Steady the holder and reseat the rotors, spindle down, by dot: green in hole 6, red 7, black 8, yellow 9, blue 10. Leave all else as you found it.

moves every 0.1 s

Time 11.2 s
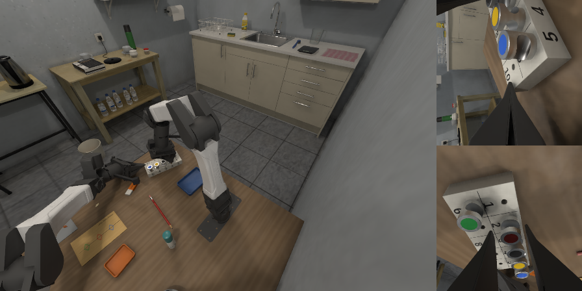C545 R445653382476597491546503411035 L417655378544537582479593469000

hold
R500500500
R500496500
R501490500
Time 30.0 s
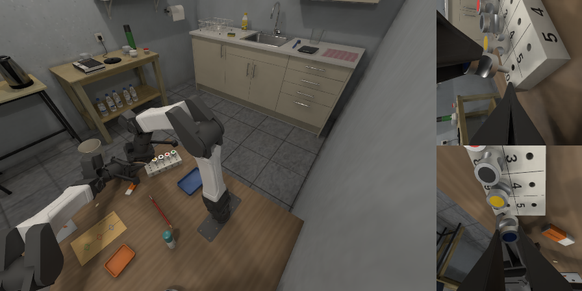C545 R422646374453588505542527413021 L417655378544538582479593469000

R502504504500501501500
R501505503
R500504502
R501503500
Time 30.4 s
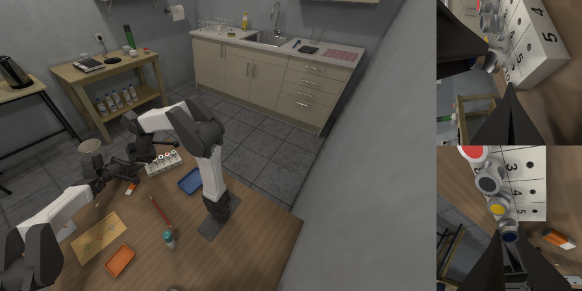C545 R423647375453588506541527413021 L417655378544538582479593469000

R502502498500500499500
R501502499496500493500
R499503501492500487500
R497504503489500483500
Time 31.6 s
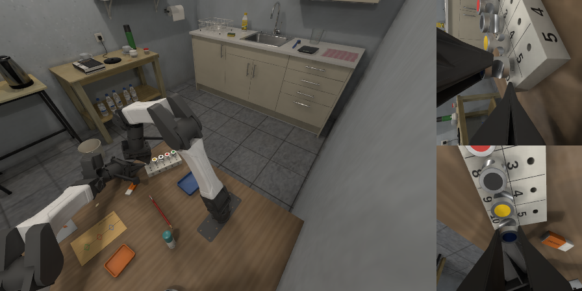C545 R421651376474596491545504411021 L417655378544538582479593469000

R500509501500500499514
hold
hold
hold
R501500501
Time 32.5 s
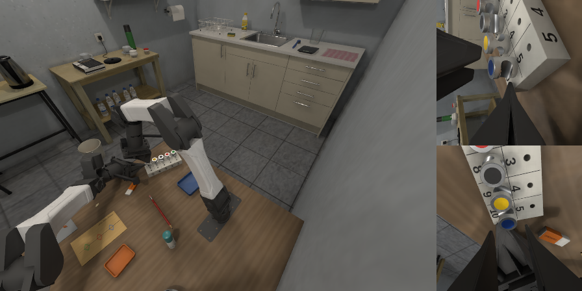C545 R421647376475596491545503411035 L417655378544538582479593469000

R515471500 L499504495
R522473499 L498494492
R529476499 L493483484
R533481499 L489473477498499501540
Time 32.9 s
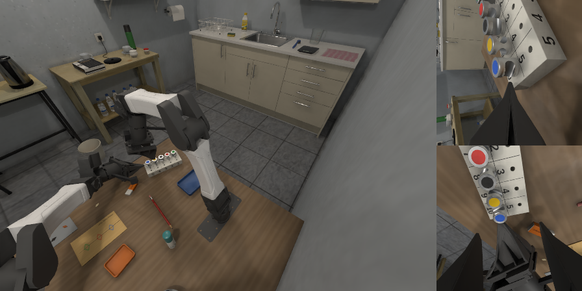C545 R430636376475597491544503410074 L416650374543541580479591465000

R531487499 L486471471499499501540
R525491499 L486473470500500501540
R517494499 L489478475500501501540
R511496499 L492483483501501500540
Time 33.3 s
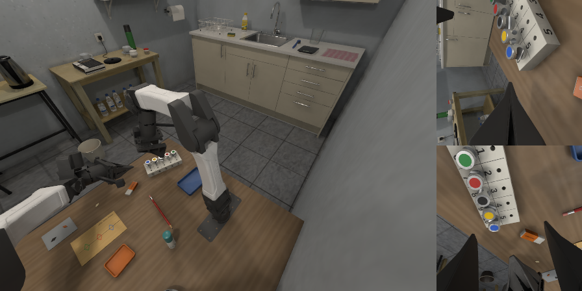C545 R439633376476597492544503410075 L411642364542542580478591464002

L495490490500500500540
L498495496500500500540
L500497499501501500540
hold
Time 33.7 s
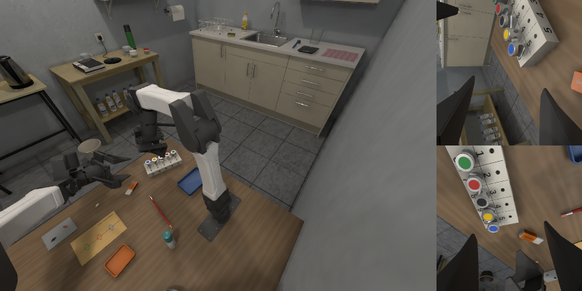C545 R439633376476597492544503410075 L410640363542542580479591464074

hold
hold
hold
hold
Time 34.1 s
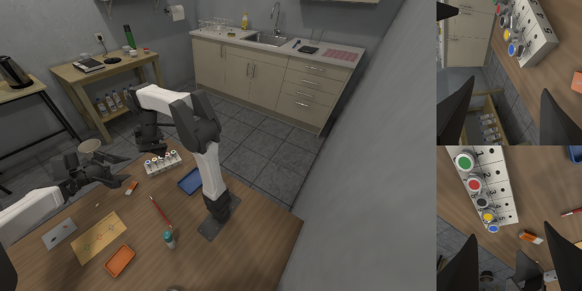C545 R439633376476597492544503410075 L410640363542542580479591464074

hold
hold
hold
hold
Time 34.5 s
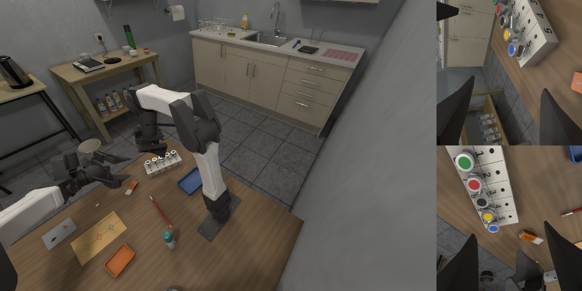C545 R439633376476597492544503410075 L410640363542542580479591464074

done
